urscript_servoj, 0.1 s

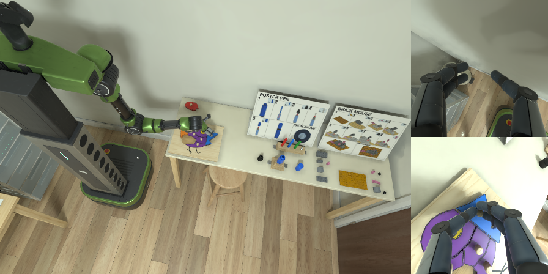R joints 81 3 102 31 -97 44, 217 -701 810, 14 -59 -80, -65 -66 37, 2, tips 0 -12 144, 12 3 144, -12 11 147. L joints 39 -18 131 34 -90 63, 408 409 871, 48 43 -77, 36 -89 -27, 39, tips 0 29 145, 12 -27 146, -12 -27 146. Torso joints 589. Base. Camera -540 -765 2176, 46 6 -88, 20 -98 4
servoj([1.4219, 0.0603, 1.7836, 0.5483, -1.7004, 0.7595]) # right
rq_move(250) # right
set_thumb([0.000, -0.012, 0.144]) # right
set_index([0.012, 0.003, 0.144]) # right
set_middle([-0.012, 0.011, 0.147]) # right
servoj([0.6760, -0.3148, 2.2878, 0.6009, -1.5792, 1.0930]) # left
rq_move(176) # left
set_thumb([0.000, 0.029, 0.145]) # left
set_index([0.012, -0.027, 0.146]) # left
set_middle([-0.012, -0.027, 0.146]) # left
set_torso([0.589])
set_base([0.000, 0.000, 0.0000])

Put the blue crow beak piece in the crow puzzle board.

servoj([1.4233, 0.0573, 1.7685, 0.5471, -1.6853, 0.7488]) # right
rq_move(255) # right
set_thumb([0.000, -0.007, 0.143]) # right
set_index([0.012, 0.004, 0.144]) # right
set_middle([-0.012, 0.001, 0.143]) # right
rq_move(175) # left
set_base([0.000, 0.000, 0.0001])
